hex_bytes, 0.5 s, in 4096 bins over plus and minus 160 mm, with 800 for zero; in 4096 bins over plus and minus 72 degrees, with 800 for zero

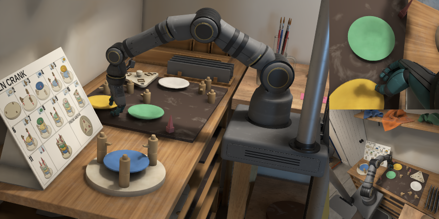R -139 690 1644, -37 74 56, 41 67 -62, 20, tips 12 23 104, 18 56 105, 4 56 106. Base. Camera 1589, 2 39 92, 100 -6 0

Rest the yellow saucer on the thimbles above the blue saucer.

7FC7038F7800800800C0E800800800800800800800800800800800800
